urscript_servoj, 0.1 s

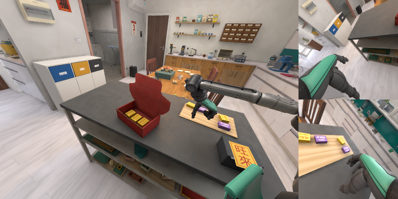R joints 124 82 -118 110 68 -115 134, 390 -487 114, -1 1 -100, -39 -92 0, 69, tips 15 5 124, 24 88 125, 6 88 125, -10 40 66, -21 39 60. L joints 30 61 8 126 62 -100 28, 447 334 208, 0 0 -100, -100 0 0, 96, tips 15 12 123, 23 -106 124, 6 -106 125, -10 -40 66, -22 -39 60. Torso joints 239. Base. Head -25 25. Camera 142 -39 463, 76 -38 -53, -42 -91 6
servoj([2.1635, 1.4353, -2.0568, 1.9175, 1.1824, -2.0078, 2.3423]) # right
rq_move(73) # right
set_thumb([0.015, 0.005, 0.124]) # right
set_index([0.024, 0.088, 0.125]) # right
set_middle([0.006, 0.088, 0.125]) # right
set_ring([-0.010, 0.040, 0.066]) # right
set_little([-0.021, 0.039, 0.060]) # right
servoj([0.5242, 1.0627, 0.1316, 2.1977, 1.0843, -1.7372, 0.4869]) # left
rq_move(0) # left
set_thumb([0.015, 0.012, 0.123]) # left
set_index([0.023, -0.106, 0.124]) # left
set_middle([0.006, -0.106, 0.125]) # left
set_ring([-0.010, -0.040, 0.066]) # left
set_little([-0.022, -0.039, 0.060]) # left
set_torso([0.239])
set_base([0.000, 0.000, 0.0000])
set_head([-0.4366, 0.4365])

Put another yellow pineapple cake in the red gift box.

servoj([2.1319, 1.4545, -2.0390, 1.7374, 1.1295, -1.9701, 2.2576]) # right
set_middle([0.006, 0.089, 0.125]) # right
set_ring([-0.010, 0.040, 0.065]) # right
set_little([-0.021, -0.038, 0.060]) # left
set_base([0.000, 0.000, 0.0003])
